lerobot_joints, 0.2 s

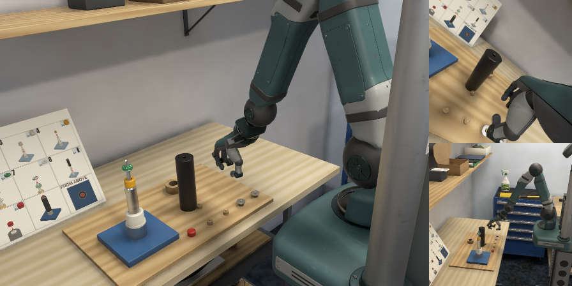R joints 3 14 142 -12 3, 470 -6 120, -2 4 -100, 99 -10 -2, 22, tips 17 22 107, 17 72 107, 6 44 74. Torso joints 655. Base. Camera -250 625 665, 70 -57 -43, -65 -76 -5
{"j1.pos": 3.3, "j2.pos": 14.3, "j3.pos": 141.5, "j4.pos": -11.6, "j5.pos": 3.4, "grip.pos": 22, "thumb_x.pos": 16.6, "thumb_y.pos": 21.5, "thumb_z.pos": 106.6, "index_x.pos": 16.6, "index_y.pos": 72.5, "index_z.pos": 107.4, "middle_x.pos": 6.1, "middle_y.pos": 43.7, "middle_z.pos": 74.2, "t1.pos": 655.3, "forward.pos": 0.0, "left.pos": 0.0, "turn_left.pos": 0.0}

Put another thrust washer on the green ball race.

{"j1.pos": 7.0, "j2.pos": 22.8, "j3.pos": 143.0, "j4.pos": -22.5, "j5.pos": 0.8, "grip.pos": 22, "thumb_x.pos": 16.3, "thumb_y.pos": 21.7, "thumb_z.pos": 107.0, "index_x.pos": 16.6, "index_y.pos": 72.5, "index_z.pos": 107.3, "middle_x.pos": 6.1, "middle_y.pos": 43.7, "middle_z.pos": 73.6, "t1.pos": 655.3, "forward.pos": 0.0, "left.pos": 0.0, "turn_left.pos": 0.0}
